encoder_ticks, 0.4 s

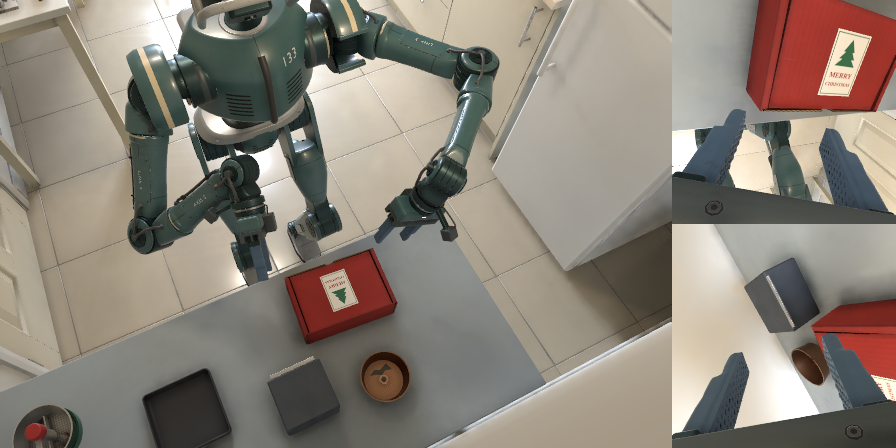R joints 38 25 -42 135 3 -113 -27, 465 -153 197, 79 -13 -60, -56 26 -79, 60. L joints 92 43 -87 90 -70 77 41, 500 129 183, -4 -42 -91, -9 -90 42, 60. Torso joints 387. Base. Camera 906 -219 1217, -41 21 -88, 43 90 2
2485,2328,1571,3582,2079,762,1736,60,3094,2535,1053,3076,1252,2923,2510,60,387,0,0,2048

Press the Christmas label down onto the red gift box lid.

done
